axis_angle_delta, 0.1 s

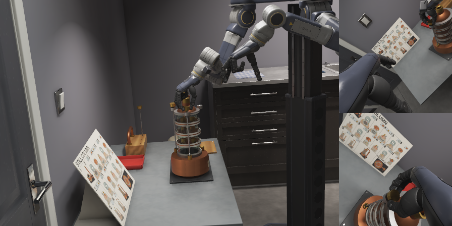R 514 -122 331, 0 -1 -100, 86 -51 0, 19, tips 14 29 124, 24 63 125, 6 64 125, -10 43 56, -22 42 51. L 514 229 491, 0 0 -100, -64 77 0, 96, tips 15 12 123, 24 -106 124, 6 -106 125, -10 -41 66, -21 -39 60. Base. Camera 1533 1309 753, -53 -81 -24, -83 56 -8

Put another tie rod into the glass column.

right position: 0.1 0.0 0.3; rotation: 0.02 0.01 -1.00 21.0; gripper: 0.4; thumb: 0.3 2.2 -0.7; index: -0.2 -1.2 -0.4; middle: 0.0 -0.9 -0.3; ring: 0.0 0.0 0.0; little: 0.0 0.0 0.0
left position: 0.0 0.0 0.0; thumb: 0.0 0.0 -0.1; index: 0.0 0.0 0.0; middle: 0.0 0.0 0.0; ring: 0.0 0.0 -0.1; little: 0.0 0.0 0.0
base: 0.0 0.0 0.0
